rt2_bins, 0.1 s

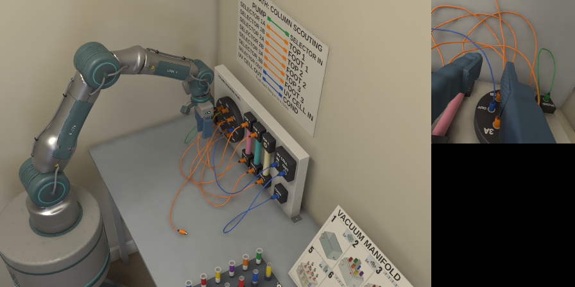R 612 -30 209, 3 0 -100, 22 97 1, 30. Base. Camera -201 -1169 1451, 44 58 -69, 79 -61 0

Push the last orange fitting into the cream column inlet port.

0 112 119 121 132 123 115 171 128 128 128
